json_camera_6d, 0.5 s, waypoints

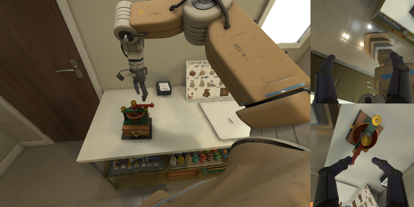R -70 -41 542, 2 73 68, -52 -58 63, 45, tips 0 -31 146, 0 30 147. L -415 121 86, 0 74 67, 81 -39 44, 126, tips 0 75 146, 0 -74 147. Base. Head -36 42. Camera 587, 0 -74 -67
{"right": {"position": [-0.070, -0.041, 0.542], "rotation": [-0.856, 0.364, -0.366, -0.516, -0.579, 0.631], "gripper": 0.045, "thumb": [0.000, -0.031, 0.146], "index": [0.000, 0.030, 0.147]}, "left": {"position": [-0.415, 0.121, 0.086], "rotation": [-0.584, -0.542, 0.604, 0.812, -0.389, 0.436], "gripper": 0.126, "thumb": [0.000, 0.075, 0.146], "index": [0.000, -0.074, 0.147]}, "base": [0.000, 0.000, 0.000], "head": [-0.623, 0.729]}

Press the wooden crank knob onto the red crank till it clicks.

{"right": {"position": [0.065, -0.046, 0.595], "rotation": [-0.800, 0.484, -0.354, -0.592, -0.545, 0.593], "gripper": 0.045, "thumb": [0.000, -0.032, 0.146], "index": [0.000, 0.031, 0.146]}, "left": {"position": [-0.413, 0.120, 0.087], "rotation": [-0.584, -0.542, 0.605, 0.812, -0.388, 0.436], "gripper": 0.126, "thumb": [0.000, 0.075, 0.146], "index": [0.000, -0.074, 0.147]}, "base": [0.000, 0.000, 0.000], "head": [-0.623, 0.729]}
